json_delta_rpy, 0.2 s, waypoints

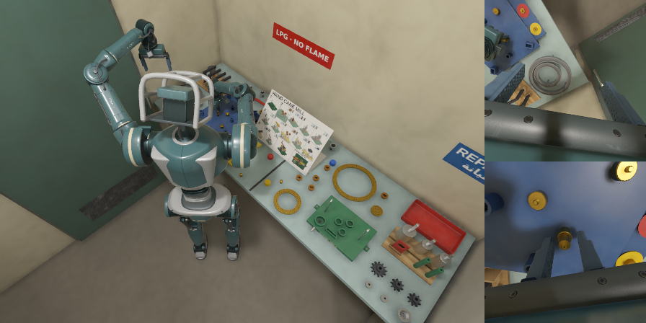R 572 -36 915, 1 1 -100, -94 34 -1, 34. L 503 221 1286, 0 0 -100, 0 100 0, 110. Base. Camera -629 -253 2153, 56 3 -83, 3 -100 -2

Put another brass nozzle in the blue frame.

{"right": {"position": {"x": -3.7, "y": -1.8, "z": 29.0}, "rotation": {"roll": -0.1, "pitch": 0.1, "yaw": 0.4}}, "base": {"forward": 0.4, "left": 0.3, "turn_left": 0.0}}
